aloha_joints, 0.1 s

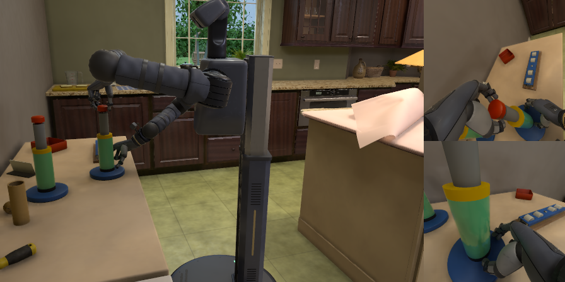R joints 40 50 -80 120 -5 -63 128, 491 -123 34, 33 49 -81, 88 -47 8, 55, tips 21 18 124, 24 89 126, 9 87 123, -10 41 64, -22 40 58. L joints 103 13 -90 100 70 -74 66, 508 -88 296, 0 1 -100, -90 43 0, 47, tips 15 -16 124, 24 -78 125, 6 -77 125, -10 -40 64, -22 -40 57. Torso joints 690. Base. Camera 109 1299 546, -4 -96 -27, -100 3 2
[1.796, 0.220, -1.574, 1.740, 1.216, -1.293, 1.155, 0.49, 0.015, -0.016, 0.124, 0.024, -0.078, 0.125, 0.006, -0.077, 0.125, -0.010, -0.040, 0.064, -0.022, -0.040, 0.057, 0.693, 0.865, -1.401, 2.093, -0.095, -1.103, 2.228, 0.58, 0.021, 0.018, 0.124, 0.024, 0.089, 0.126, 0.009, 0.087, 0.123, -0.010, 0.041, 0.064, -0.022, 0.040, 0.058, 0.690, 0.000, 0.000, 0.000]

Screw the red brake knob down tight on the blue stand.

[1.838, 0.088, -1.610, 1.663, 1.196, -1.546, 1.595, 0.49, 0.015, -0.016, 0.125, 0.024, -0.078, 0.125, 0.006, -0.077, 0.125, -0.010, -0.040, 0.065, -0.022, -0.040, 0.058, 0.686, 0.847, -1.412, 2.058, -0.080, -1.083, 2.225, 0.72, 0.015, 0.005, 0.124, 0.024, 0.089, 0.126, 0.006, 0.089, 0.125, -0.010, 0.041, 0.064, -0.021, 0.040, 0.058, 0.689, 0.000, 0.000, 0.000]
